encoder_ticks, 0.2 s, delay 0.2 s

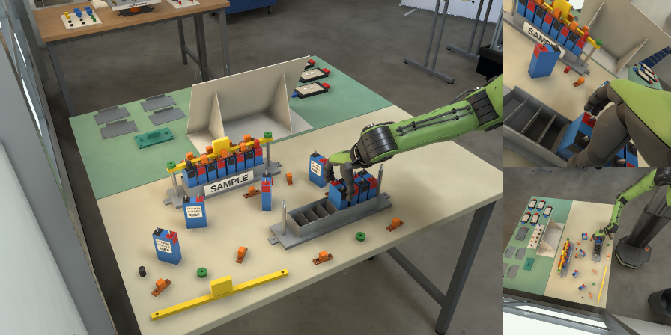R joints -9 37 100 -87 87, 375 -465 106, 0 0 -100, 18 -98 0, 74, tips 15 2 125, 24 91 125, 7 91 126, -10 40 66. Torso joints 877. Base. Camera 822 373 879, -19 -78 -60, -96 27 -4
1949,2474,3183,1064,3035,74,15,2,125,24,91,125,7,91,126,-10,40,66,877,0,0,2048

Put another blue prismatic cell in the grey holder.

1987,2499,3250,979,2987,74,16,1,125,24,92,125,7,91,126,-10,41,65,877,0,0,2048
